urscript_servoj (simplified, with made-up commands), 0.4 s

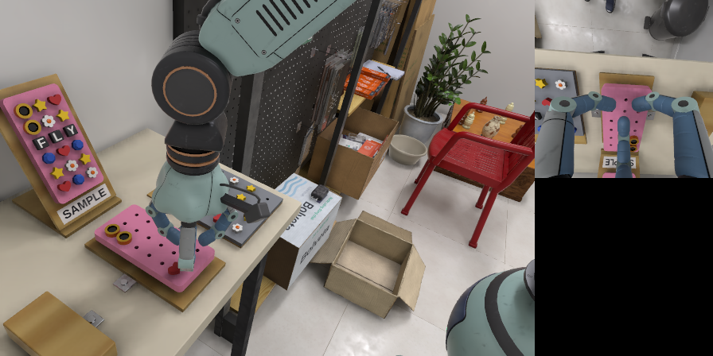R joints -42 33 100 -7 42 -34, 363 346 58, -1 1 -100, 15 99 1, 25, tips 0 -21 133, 18 10 133, -18 10 133. Torso joints 277. Base. Camera 71 549 464, 52 -60 -60, -67 -73 15
servoj([-0.7337, 0.5686, 1.7454, -0.1219, 0.7299, -0.5987])
rq_move(210)
set_thumb([0.000, -0.021, 0.133])
set_index([0.018, 0.010, 0.133])
set_middle([-0.018, 0.010, 0.133])
set_torso([0.277])
set_base([0.000, 0.000, 0.0000])

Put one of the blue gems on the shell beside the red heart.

servoj([-0.5868, 0.4906, 1.8742, -0.1154, 0.6685, -0.9496])
set_index([0.017, 0.010, 0.133])
set_middle([-0.018, 0.010, 0.132])
set_base([0.000, 0.000, -0.0001])
